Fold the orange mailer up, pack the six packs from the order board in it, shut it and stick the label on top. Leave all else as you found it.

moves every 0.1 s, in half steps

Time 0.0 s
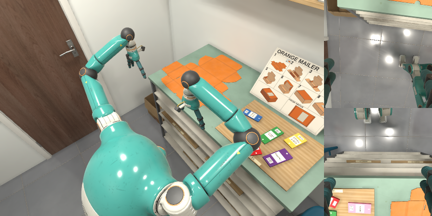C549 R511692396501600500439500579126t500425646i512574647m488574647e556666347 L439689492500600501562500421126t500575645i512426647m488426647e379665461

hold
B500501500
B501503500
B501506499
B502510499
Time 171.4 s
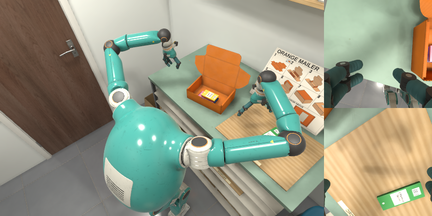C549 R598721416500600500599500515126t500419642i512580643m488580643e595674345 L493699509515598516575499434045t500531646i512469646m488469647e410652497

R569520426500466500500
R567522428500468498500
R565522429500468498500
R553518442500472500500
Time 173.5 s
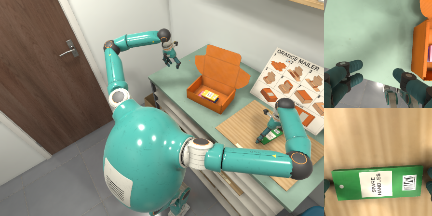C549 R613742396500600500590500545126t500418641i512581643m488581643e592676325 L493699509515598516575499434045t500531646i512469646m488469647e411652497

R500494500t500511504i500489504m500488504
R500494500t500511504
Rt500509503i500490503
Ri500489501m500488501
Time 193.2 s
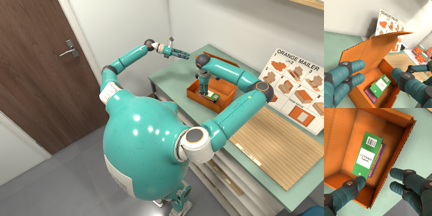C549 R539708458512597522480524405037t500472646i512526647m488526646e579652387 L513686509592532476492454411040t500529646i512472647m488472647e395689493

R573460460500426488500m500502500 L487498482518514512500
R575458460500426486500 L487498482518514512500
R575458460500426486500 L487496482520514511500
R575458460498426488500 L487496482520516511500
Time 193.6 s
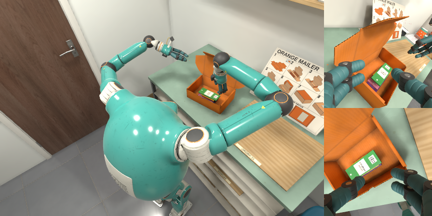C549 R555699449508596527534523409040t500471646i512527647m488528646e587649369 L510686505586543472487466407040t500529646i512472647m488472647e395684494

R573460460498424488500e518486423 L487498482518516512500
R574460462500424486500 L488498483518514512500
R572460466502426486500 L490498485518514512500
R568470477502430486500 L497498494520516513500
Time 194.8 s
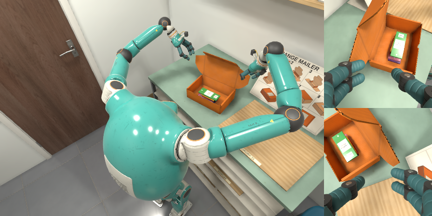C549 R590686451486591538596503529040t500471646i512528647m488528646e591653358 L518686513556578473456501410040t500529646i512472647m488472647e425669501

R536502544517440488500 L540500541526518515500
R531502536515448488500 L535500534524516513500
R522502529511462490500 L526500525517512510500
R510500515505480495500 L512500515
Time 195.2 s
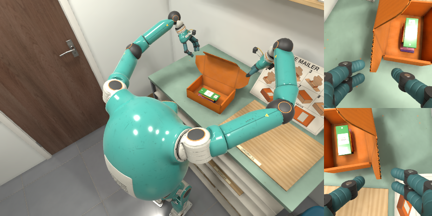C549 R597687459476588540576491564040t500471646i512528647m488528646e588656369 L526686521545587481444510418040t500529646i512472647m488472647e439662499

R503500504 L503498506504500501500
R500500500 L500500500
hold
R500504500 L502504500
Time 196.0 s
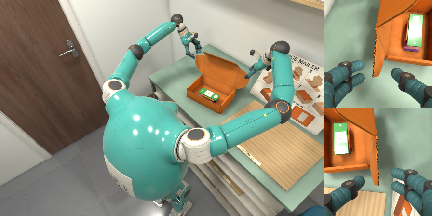C549 R595692462476588541573488568040t500471646i512528647m488528646e588659369 L529692521544588482443512419040t500529646i512472647m488472647e441665499

R484542514 L521542493
R485534512502502498500 L517536494502502500500
R491520507 L510520497
hold
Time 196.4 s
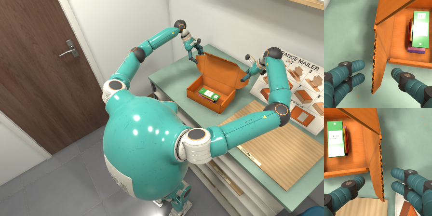C549 R593699465478588542574487566040t500471646i512528647m488528646e588663369 L533699520544588483442514420040t500529646i512472647m488472647e443668498

hold
hold
Rt500505500i500496500m500496500 Lt500496500i500505500m500504500
Ri500495500 Lt500495500m500505500
Rt500505500i500495500m500496500 Lt500495500i500506500m500505500
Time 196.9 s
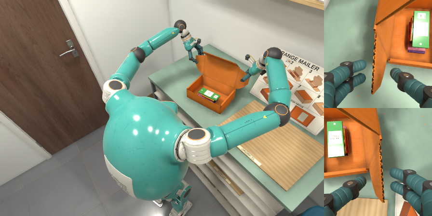C549 R593700465478588542574487566034t500474646i512525647m488526646e588663369 L533699520544588483442514420034t500526646i512475647m488475647e443668498

Rt500505500i500495500m500496500 Lt500495500i500506500m500505500
Rt500505500i500495500m500496500 Lt500495500i500506500m500505500
Rt500505500i500495500m500496500 Lt500495500i500506500m500505500
Rt500505500i500495500m500496500 Lt500495500i500506500m500505500
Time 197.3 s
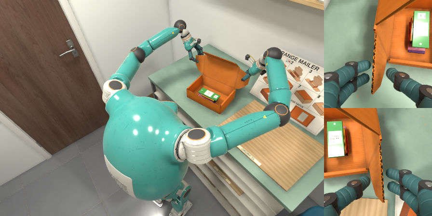C549 R593700465478588542574487566024t500480646i512520647m488522646e588663369 L533699520544588483442514420024t500521646i512481647m488480647e443668498

Rt500505500i500495500m500496500 Lt500495500i500506500m500505500
Rt500505500i500495500m500496500 Lt500495500i500506500m500505500
Rt500505500i500495500m500496500 Lt500495500i500506500m500505500
Rt500505500i500495500m500496500 Lt500495500i500506500m500505500
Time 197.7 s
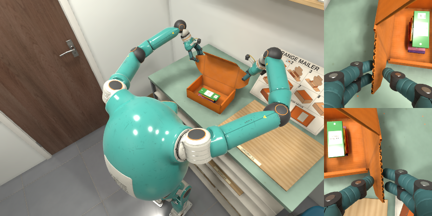C549 R593699465478588542574487566012t500486646i512514647m488517646e588663369 L533699520544588483442514420010t500514646i512489647m488486647e443668498

Rt500505500i500495500m500496500 Lt500495500i500506500m500505500
Rt500505500i500495500m500496500 Lt500495500i500506500m500505500
Rt500505500i500495500m500496500 Lt500495500i500501499m500506500
Rt500501500i500495500m500496500 Lt500500499m500506500
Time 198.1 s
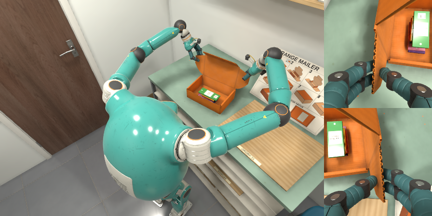C549 R593699465478588542574487566003t500491646i512509647m488512646e588663369 L533699520544588483442514420001t500510646i512492648m488491647e443668498

Ri500499499m500496500 Lt500493497i500508497m500504498
Rm500496500 Lt500482490i500518492m500513493
Rt500500499i500500499m500495500 Lt500472482i500525487m500520488
Rm500498500 Lt500470480i500526485m500522487
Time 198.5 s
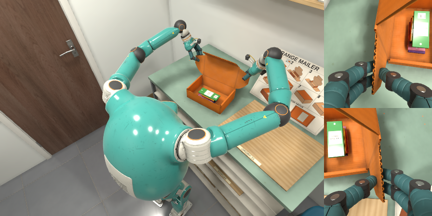C549 R593699465478588542574487566002t500490646i512509647m488508647e588663369 L533699520544588483442514420000t500508644i512494647m488494646e443668498

Rt500513494i500490496m500492496 Lt500471481
Rt500525486i500482491m500484491
Rt500532480i500476487m500478487 Lt500472482
R500500500500502502500t500530481i500476487 L498500500500498500500
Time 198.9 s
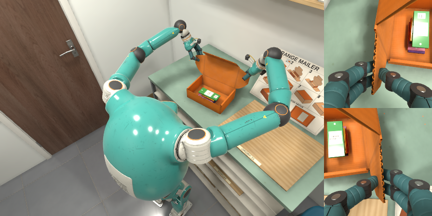C549 R593700465478588542574487566000t500494645i512507646m488507646e588663369 L533699520544588483442514420000t500508644i512494647m488494646e443668498

R500500498497514506500 L498500498494486503500
R497500496494526513500t500528482 L497500496486474504500
R497498496490538517500m500477487e503490492 L496500497483462506500
R496500497489544520500 L495500495481456509500
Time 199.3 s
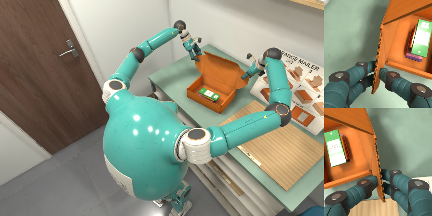C549 R592700465478588543587498549000t500494645i512506646m488508646e588662369 L532699519545588484460503408000t500508644i512495646m488493646e441669499

R495498495489546520500 L495500495479454509500
R493498493490548519500 L495500493479452507500i500523487m500523487
R491500491492548519500 L492500489481452507500
R489500491492550519500i500480488m500474486 L492500487482450504500
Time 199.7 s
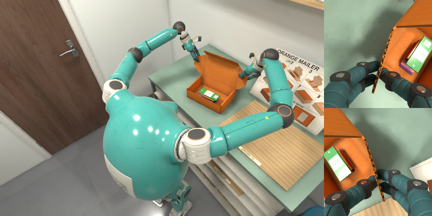C549 R590699464481588544597511521000t500493645i512505646m488509646e589661366 L532699517545588486490490401000t500508644i512497646m488492646e439669499

R487498492492550517500 L492500487482448504500
R485498490494552515500 L492500485482448504500i500521488m500526486
R483500490498552514500 L493500481486448502500
R477500493499552510500t500529481i500482490 L495500474490448497500
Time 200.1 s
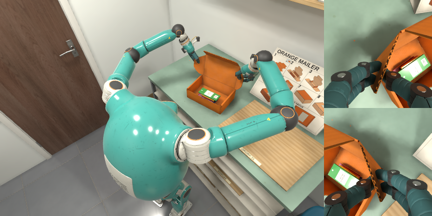C549 R586699462489588546595522480000t500492645i512503645m488510646e590659362 L531699513547588496531479407000t500509645i512498646m488491646e434669500

R471500494503554506500 L498500468495448495500i500519489
R466500499508554503500 L503502465499448490500
R461500507514550496500 L513502460504450485500
R453502514521546491500 L516504455511454480500
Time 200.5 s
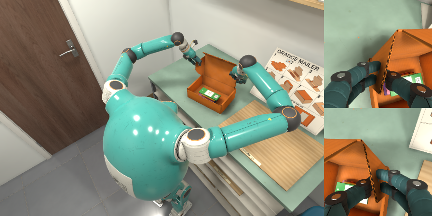C549 R579699463510585553582523448000t500493645i512505646m488508645e591656360 L532699506551584516561478424000t500509645i512497646m488493645e430670500

R450512501530532486500 L506514453518468469500
R451526480540514481500i500480489m500477488 L487526449523486463500t500470481i500522488m500522488
R451536466545500478500 L471536447525500458500
R453542462544492480500 L467542450523508459500
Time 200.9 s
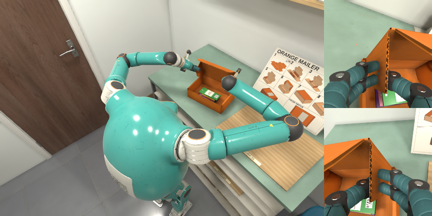C549 R570704458527563572580526447000t500492646i512507645m488506645e592662353 L528704497569563535562474426000t500509645i512495646m488494645e421677500

R466536474531492488500 L477536463516510470500
R481524490517492494500e501532478 L491524479508508483500t500469480i500523487m500520490
R488518500510492497500e500518486 L498518488503508490500
R490518499508492499500 L499518490503508492500
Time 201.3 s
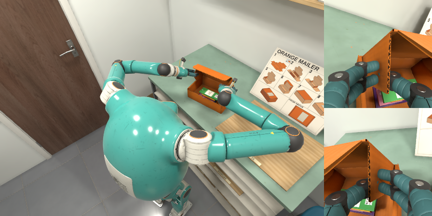C549 R567707455529552580583528452000t500492646i512507645m488507645e593670347 L526707493577552537556473422000t500509646i512495646m488494645e411686497

R488520498508492499500 L497520490503508492500
R488520498508492499500 L499520490501508492500
R482520502508488499500e496548484 L499520490501508492500
R461520511508482499500t500530479m500478488e480608485 L499520490501508492500
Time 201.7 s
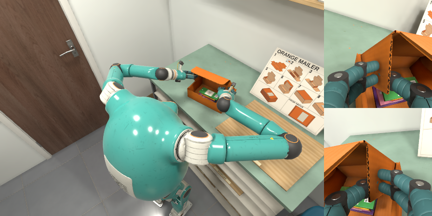C549 R566710453528546584586528457000t500492646i512507645m488507645e592676343 L524710492581546537552472419000t500509646i512494646m488494645e407690496

R459518513508482501500e455666480 L498520488501508492500e482534484
R486516498510490501500i500475488e426688461 L500518484501510492500e481540480
R499522490510492501500e389696458 L506524473501516492500t500470480i500527487m500522488e485576464
R502530488510492501500e352690465 L505528475503516490500e481622430
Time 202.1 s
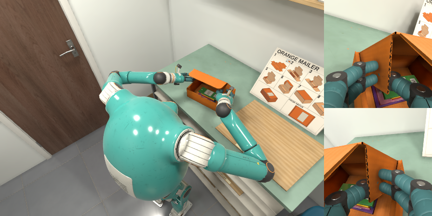C549 R563713452525539589588528463000t500492645i512508645m488508646e577714337 L522714491585538536547473416000t500509645i512493646m488493646e402700491

R500540488510490501500e357642469 L500536482501514490500e478630410
R497538490510492499500e401580471 L496534488499512492500e479594422
R497526496i500477489e455530482 L501522492497510494500
Re489508491 L505514495496508499500
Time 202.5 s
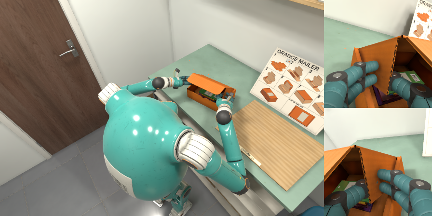C549 R563717451524533591590528466000t500492646i512507645m488509646e555734332 L521718489588533534543473414000t500509646i512493646m488492646e399721475

hold
hold
Rt500520489i500486494m500485493 Lt500480489i500516493m500515493
Rt500504498i500497499m500497499 Lt500497499i500503499m500503499
Rt500499500i500501500m500501500 Lt500501500i500499500m500499500
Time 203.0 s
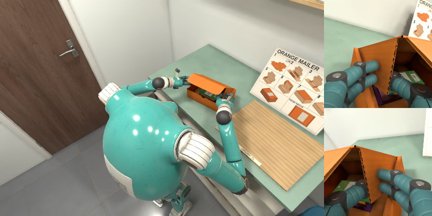C549 R563718451524533591590528466000t500491646i512507645m488509646e555735332 L521718489588533534543473414000t500510646i512493646m488492646e399721475

Rt500498500i500503500m500503500 Lt500502500i500498500m500497500
Rt500497500i500504501m500504500 Lt500503499i500497500m500496500
R500506502498496502500t500493500i500507501m500506500 Lt500506499i500494500m500494500
Rt500491499i500511501m500510500 L502504500t500509499i500490501m500490500
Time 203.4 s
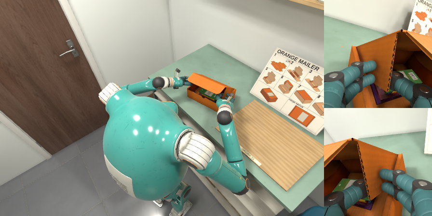C549 R563719451522534591590529467007t500488646i512510645m488513646e556734332 L522719489589533531541471414007t500513646i512489646m488488646e399720476

R500502502i500511501m500510500 Lt500506500i500490501m500490500
Rm500505501 Li500491500m500495500
Rt500499500i500502500m500500501 Lm500499500
Ri500498500 Li500498500m500502500
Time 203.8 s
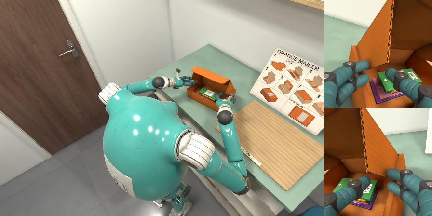C549 R563719451521534592590530468024t500480645i512521646m488521647e556734332 L522719488589534531541471413024t500520645i512478646m488479646e399720476

Li500503500
R497498494502496500500 L494498497500504498500
R489492479506486499500 L480494487501514494500e465492493
R487488465508476503500 L467488482499524492500i500504500e443472499
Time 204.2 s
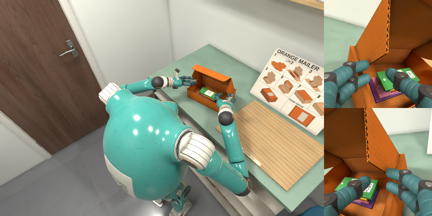C549 R562718450519533592591530471023t500480645i512520647m488520647e558732328 L521718488590533528538471412023t500520645i512478647m488481646e395719476

R496486456505472509500 L458488489491528495500i500503500
R510486456500472516500 L456488506484528500500i500501500
R527490460493478523500 L459494522476524505500
R536494467487484524500 L465496527473518510500e471334554
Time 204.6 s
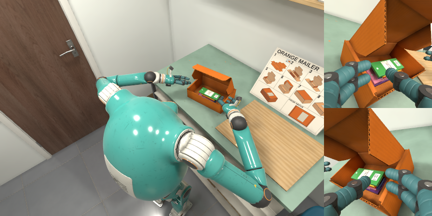C549 R563716440496533594591540490022t500480645i512519646m488520647e570716313 L512716487594533505518461410022t500520645i512481647m488481646e382698483

R529496478490488519500 L475498522479514509500
R518498485494492513500 L481498521487506506500
R514502486493494511500 L481504527489500508500e502438512
R513498488495494511500 L483500522489502508500e494480501
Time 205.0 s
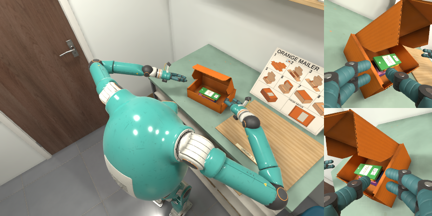C549 R568715436486538591586550493022t500480645i512519646m488520647e577703309 L507715492592538496516451414022t500520645i512481647m488481646e381674489

R513498490495494509500 L487498510490506503500e491508493
L494494501
R502500498 L500498498498502500500
hold
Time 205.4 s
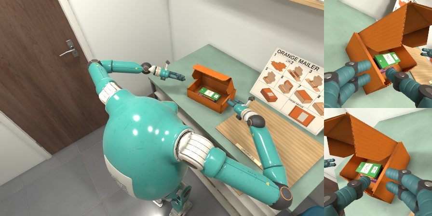C549 R569715435482539590584553494022t500480645i512519646m488520647e578699308 L505715493592539492515448416022t500520645i512481647m488481646e379675489

hold
R501476504498492486500t500494500i500506500m500505499 L511488519499500510500t500506500i500494500m500494500
R499452508494482473500t500485500i500514500m500514499 L523476539499498520500t500514500i500485500m500485500
R498428514492474459500t500482500i500518500m500518500 L536464558498498531500t500518500i500482500m500482500
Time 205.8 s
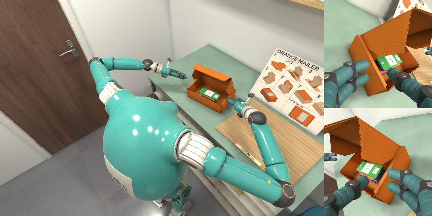C549 R569710435480543588590544499033t500474645i512524647m488524646e581695310 L507712497589545492519448416033t500526646i512476647m488476646e383671491

R498418518489468449500m500514500 L542462569497496537500m500486500
R498408518488464443500 L545454577497496539500
R495410521489464445500 L546458575497496541500
R488414530491466445500 L555468561497496541500
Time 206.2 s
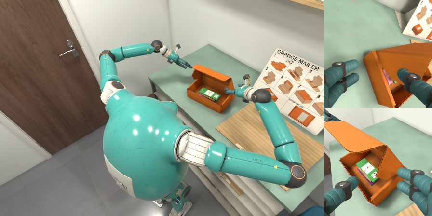C549 R569691439479557579598507520059t500462645i512537646m488538647e589680322 L516704513573568492535453419059t500539646i512463647m488463646e402666498

R480424543491466447500 L566486542499496538500
R468440561489470449500 L577514514500496532500
R457454574492472453500 L585536489500496528500
R452462581492474457500 L587550474499496526500
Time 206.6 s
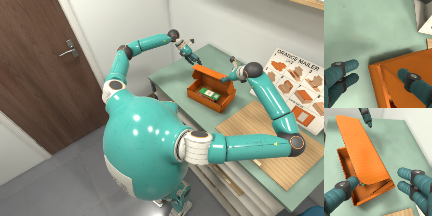C549 R563679451486570570586474543059t500461645i512538646m488538647e592670346 L532706517554584492547462421059t500539646i512463647m488462646e429664501

R450466581493476461500 L587550470499498524500
R450470581493476461500 L587552468501498522500
R452472577495476462500 L585550469501498520500
R460476564496480468500 L569542475500498516500
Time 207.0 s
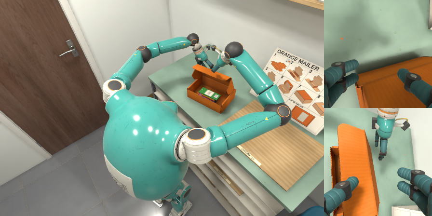C549 R553672468495576564566454559059t500461645i512538646m488538647e587660372 L550717510540592492554470422059t500539646i512463647m488462646e455666494

R472484546497486478500 L550530483500498512500
R485492524498494488500 L525516493501498506500
L508504497
L500500500
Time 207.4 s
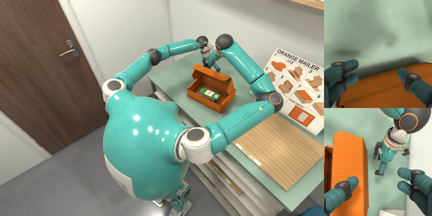C549 R549670475499578562557449564059t500461645i512538646m488538647e583655380 L557721508534594492557473422059t500539646i512463647m488462646e466667488

hold
L502504498
R500508500 L510520487
R498516498 L520536471
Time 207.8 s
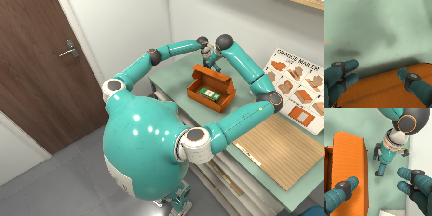C549 R549670475499578563557449564059t500461645i512538646m488538647e583656379 L557722507534594492557473422059t500539646i512463647m488462646e467667488

R496526497 L525546462
R495530495 L523544461
R493534493 L510528468
R490534489 L495510480
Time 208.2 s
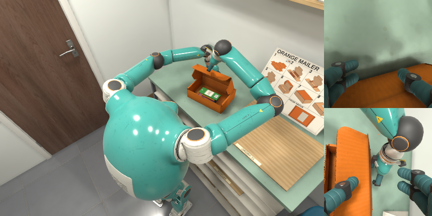C549 R548676474499578563557449564059t500461645i512538646m488538647e584659378 L562731499534594492557473422059t500539646i512463647m488462646e469672485

R486540486 L491500491
R481544482
R483548480
R483550480
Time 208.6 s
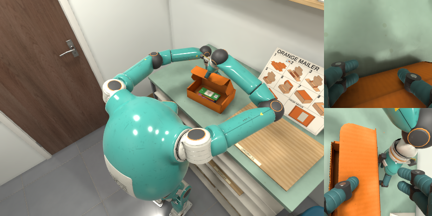C549 R545685470499578563557449564059t500462645i512538646m488538647e586664376 L561731498534594493557473422059t500539646i512463647m488462646e468672486

R486552484t500499500
R488554489
R493556493
R495556495t500499501
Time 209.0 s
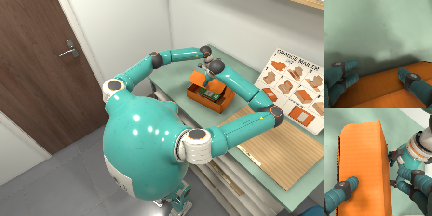C549 R542695467499578563557449564060t500461645i512538646m488538647e586670373 L561731498534594492557473422059t500539646i512463647m488462646e468672486

R497556496t500499501
R498556498
R498556498 Lt500501500
R498556498
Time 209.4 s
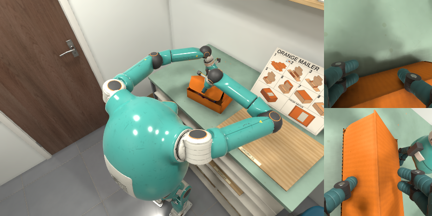C549 R541707466499578563557449565061t500459646i512538646m488538647e586677371 L561731498534594492557473422059t500539646i512463647m488462646e468672486

R496552497500500500500t500501500
R495548493496500503500t500502500
R495532493487500512500t500502500
R495516493476500519500t500502500
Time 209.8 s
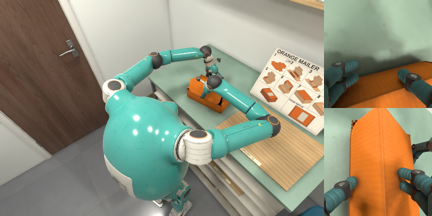C549 R539717464495580560559454567063t500460646i512538646m488541646e586681370 L561731498534594492557473422060t500539645i512463647m488462646e468672486

R495512493471500524500i500499500m500499501
R497504496471500526500t500507499i500496500m500496500
R497506496469500526500m500494500
R496510497469500526500
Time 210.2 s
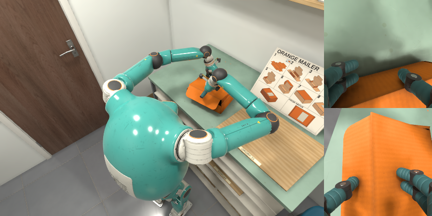C549 R538719462480589541565481574058t500464645i512535646m488542647e585680374 L561731498534594492557473422060t500539645i512463647m488462646e468672486

R493518495475500524500t500504500i500498500m500492500
R493524493480500519500t500496500i500504500m500496500
R495520495487500510500i500504500m500496500
R497518494493500505500
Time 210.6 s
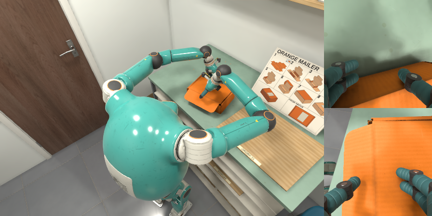C549 R537721461469590530566498575059t500463645i512536647m488542646e583681376 L560731498534594492557473422060t500540645i512463647m488462646e468672486

R497516496m500494501
Rm500493501 Lt500499500
Rm500492501
Rm500491501
Rm500490501 L502498502
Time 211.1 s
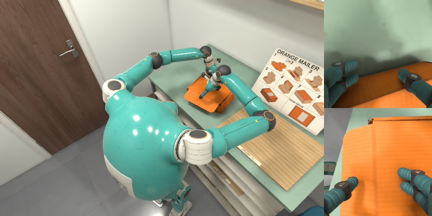C549 R537721461469590530566498575062t500461645i512538646m488542646e583681376 L560731498534594492557473422060t500539645i512463647m488462646e468672486

Rm500489502 L502496502
Rm500489502
Rm500488501
Rm500488501
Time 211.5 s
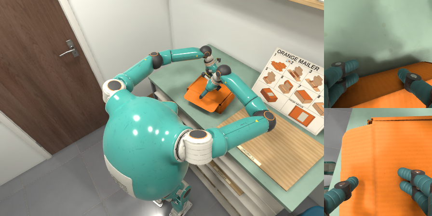C549 R537721461470590530566497575061t500461645i512538646m488541647e583681376 L561731498534594492557473422060t500539646i512463647m488462646e468672486

hold
Rm500487500
R497508496m500487500
R497494494m500486500
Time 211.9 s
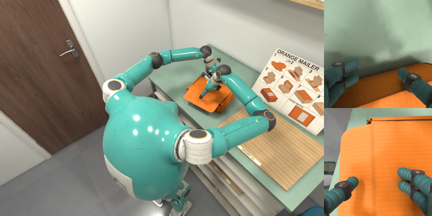C549 R537721461469590530566498575059t500461645i512538646m488537647e583681376 L561731498534594492557473422060t500539646i512463647m488462646e468672486

R497476496498500502500
R498456498504500497500
R498440498511500490500m500500499e506474499
R498430498516500486500m500506499
